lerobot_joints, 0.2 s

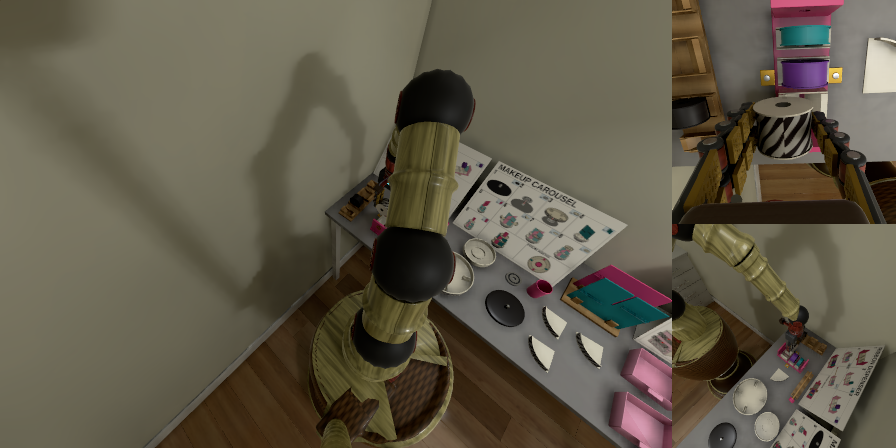R joints 55 15 36 93 1 36 32, 342 -441 122, 1 0 -100, -100 -5 -1, 56. Torso joints 252. Base. Camera 26 137 932, 40 -38 -83, -69 -72 0
{"j1.pos": 55.0, "j2.pos": 14.7, "j3.pos": 36.0, "j4.pos": 92.6, "j5.pos": 0.7, "j6.pos": 36.3, "j7.pos": 31.6, "grip.pos": 42, "t1.pos": 251.8, "forward.pos": 0.0, "left.pos": 0.0, "turn_left.pos": 0.0}

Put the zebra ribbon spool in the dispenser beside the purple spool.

{"j1.pos": 56.5, "j2.pos": 13.2, "j3.pos": 37.4, "j4.pos": 95.2, "j5.pos": 0.2, "j6.pos": 34.2, "j7.pos": 30.6, "grip.pos": 40, "t1.pos": 251.8, "forward.pos": -0.1, "left.pos": 0.0, "turn_left.pos": 0.0}
